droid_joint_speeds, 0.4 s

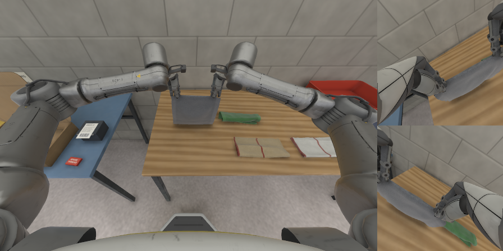R joints 64 51 -52 117 53 -85 74, 665 -127 273, -5 14 -99, 100 4 -5, 0, tips 18 45 134, 25 52 135, 6 57 137, -11 52 132. L joints 72 46 -62 115 53 -82 82, 666 59 272, -5 -14 -99, -100 4 5, 0, tips 17 -44 135, 26 -51 135, 6 -58 138, -11 -52 132. Torso joints 748. Base. Head 0 49. Camera 135 0 644, 66 0 -75, 0 -100 0

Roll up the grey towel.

[-0.17, 0.03, -0.04, 0.19, 0.05, -0.04, 0.09, 1.00, 0.000, 0.000, 0.000, 0.000, 0.000, 0.000, 0.000, 0.000, 0.000, 0.000, 0.000, 0.000, -0.12, 0.02, -0.08, 0.18, 0.08, -0.03, 0.12, 1.00, -0.002, 0.007, 0.003, 0.001, -0.004, 0.001, 0.001, -0.003, 0.003, 0.000, 0.000, 0.000, 0.000, 0.000, 0.000, 0.000, 0.00, 0.00]
